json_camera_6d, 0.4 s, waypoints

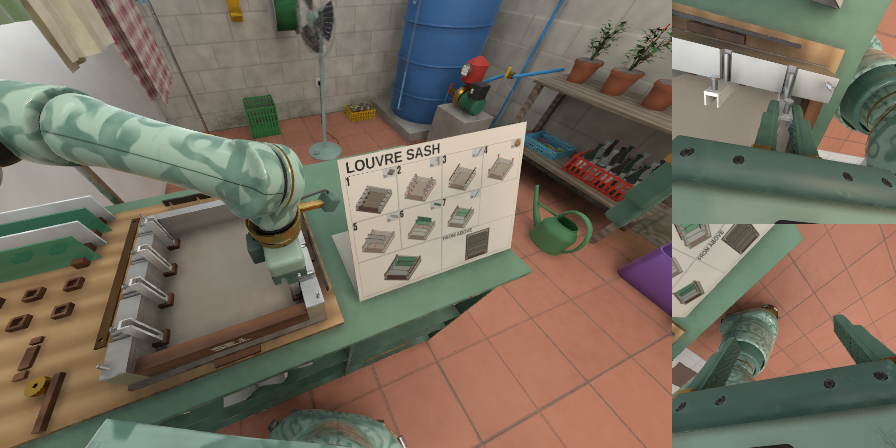R 388 -8 252, 1 65 76, 99 7 -7, 110. L -81 86 402, 0 64 76, 34 72 -61, 14. Base. Head 5 50. Camera 1246, 0 -64 -77
{"right": {"position": [0.388, -0.008, 0.252], "rotation": [0.101, -0.757, 0.646, 0.995, 0.073, -0.070], "gripper": 0.110}, "left": {"position": [-0.081, 0.086, 0.402], "rotation": [0.940, -0.260, 0.220, 0.341, 0.719, -0.605], "gripper": 0.014}, "base": [0.000, 0.000, 0.000], "head": [0.094, 0.871]}

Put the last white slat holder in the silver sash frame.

{"right": {"position": [0.388, -0.008, 0.251], "rotation": [0.101, -0.757, 0.646, 0.995, 0.073, -0.070], "gripper": 0.110}, "left": {"position": [-0.079, 0.092, 0.410], "rotation": [0.940, -0.266, 0.215, 0.341, 0.717, -0.607], "gripper": 0.000}, "base": [0.000, 0.000, -0.001], "head": [0.094, 0.871]}
